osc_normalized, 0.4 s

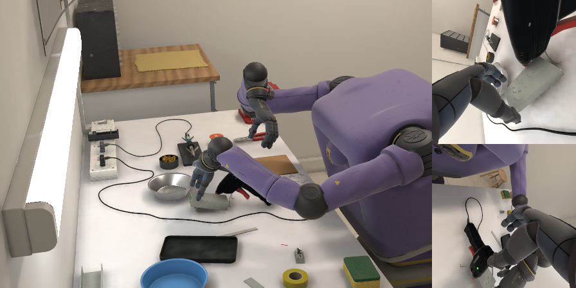R 487 -38 199, 36 12 -92, -34 94 -1, 66, tips 17 -1 106, 26 81 107, 7 81 107. L 685 -13 69, 43 -1 -90, 3 100 0, 69, tips 17 1 107, 26 -83 107, 7 -83 107. Camera 878 1544 883, -15 -91 -39, -98 18 -4

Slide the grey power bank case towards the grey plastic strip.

[0.000, 0.000, 0.000, 0.000, 0.000, 0.000, -0.60, 0.000, 0.000, 0.000, 0.000, 0.000, 0.000, 0.000, 0.000, 0.000, 0.022, 0.006, -0.112, 0.000, 0.000, 0.000, -0.69, 0.001, 0.021, -0.006, 0.000, -0.011, -0.006, 0.000, -0.002, -0.006]
